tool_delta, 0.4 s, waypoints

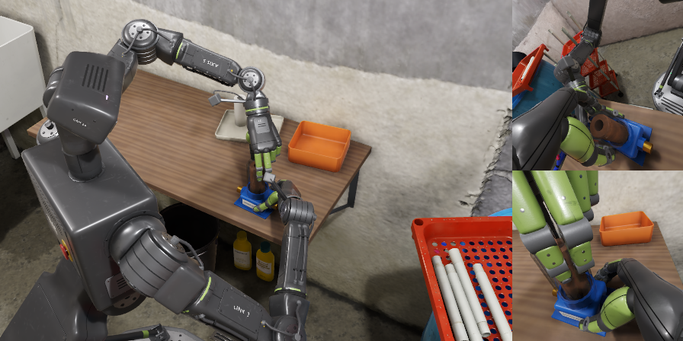R 18 1035 1040, -60 69 40, 54 -2 84, 63, tips 16 5 126, 24 83 126, 7 83 125, -10 43 56, -22 42 51. L -5 929 1054, -1 100 0, -28 0 96, 68, tips 15 -4 124, 24 -87 126, 6 -87 126, -10 -41 62, -22 -40 55. Base. Camera 1063, -1 67 74, 100 1 0

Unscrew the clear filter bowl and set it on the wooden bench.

R499499501501500501485t503538496i498477496m499480495r500499500l500500500 L501499501500500600497t500498500i500501500m500501499r500499502l501500503 B500500500
